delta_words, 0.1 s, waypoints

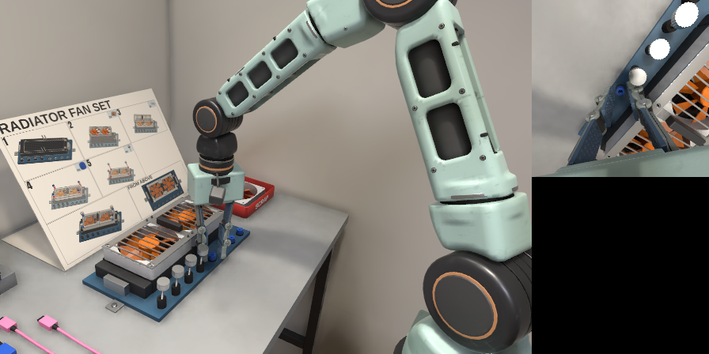R -66 469 647, 0 100 0, -92 0 -40, 25. Base. Camera 505, 4 42 91, 100 -9 0

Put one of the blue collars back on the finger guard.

R up 1 close 17 B499500500
